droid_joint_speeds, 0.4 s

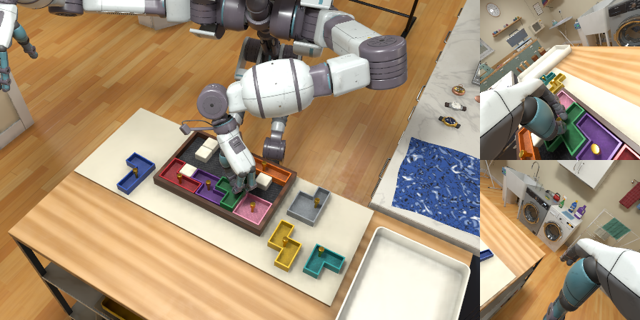R joints 134 72 -59 93 -99 94 -161, 714 -529 316, 0 0 -100, 100 0 0, 119, tips 21 -14 152, 30 130 154, 6 130 155. L joints 150 28 -110 106 -100 101 -50, 753 98 80, 1 0 -100, -53 -85 -1, 3, tips 21 -45 153, 34 -66 155, 9 -71 155. Torso joints 290. Base. Camera 1501 301 1092, -63 -16 -76, -27 96 2

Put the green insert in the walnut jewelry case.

[0.00, 0.00, 0.00, 0.00, 0.00, 0.00, 0.00, 0.00, 0.000, 0.000, 0.000, 0.000, 0.000, 0.000, 0.000, 0.000, 0.000, -0.03, 0.00, -0.01, 0.01, -0.04, -0.03, 0.00, 1.00, 0.000, 0.000, 0.000, 0.000, 0.000, 0.000, 0.000, 0.000, 0.000, 0.000, 0.000, 0.000, 0.000]
